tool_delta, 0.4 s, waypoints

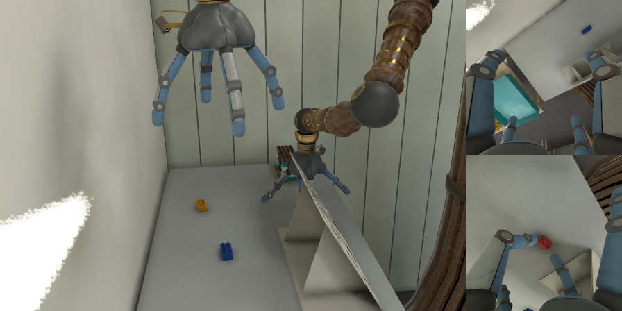R 214 722 1396, -1 100 1, 11 1 -99, 47, tips 0 -33 179, 146 0 158, 0 33 179, -143 0 160. L -33 218 781, 0 100 0, -29 0 96, 195, tips 0 110 179, 110 0 179, 0 -110 179, -110 0 179. Camera 769, -2 37 93, 100 5 0

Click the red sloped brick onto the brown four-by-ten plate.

R500500520500500500501t500500500i500500500m500500500r496500496 L500500500
